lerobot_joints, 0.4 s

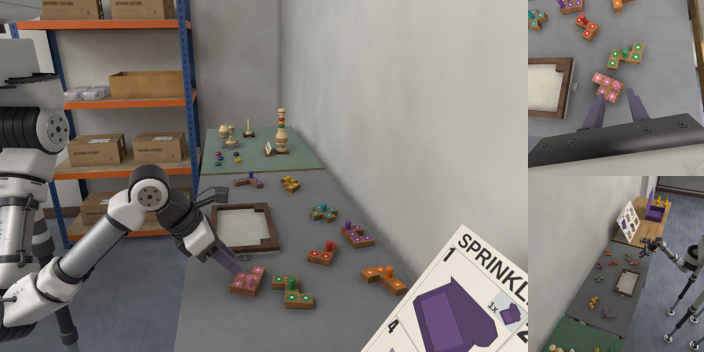R joints 107 35 -76 135 -126 96 -4, 622 -193 91, 59 11 -80, 19 -98 0, 38. Torso joints 632. Base. Camera 593 -801 507, 15 92 -36, 99 -16 -1
{"j1.pos": 107.0, "j2.pos": 35.4, "j3.pos": -76.2, "j4.pos": 135.3, "j5.pos": -126.5, "j6.pos": 96.1, "j7.pos": -4.2, "grip.pos": 35, "t1.pos": 631.6, "forward.pos": 0.0, "left.pos": 0.0, "turn_left.pos": 0.0}

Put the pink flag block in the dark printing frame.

{"j1.pos": 106.6, "j2.pos": 32.4, "j3.pos": -80.9, "j4.pos": 131.3, "j5.pos": -132.7, "j6.pos": 91.8, "j7.pos": -6.7, "grip.pos": 28, "t1.pos": 632.0, "forward.pos": -0.2, "left.pos": 0.1, "turn_left.pos": 0.0}
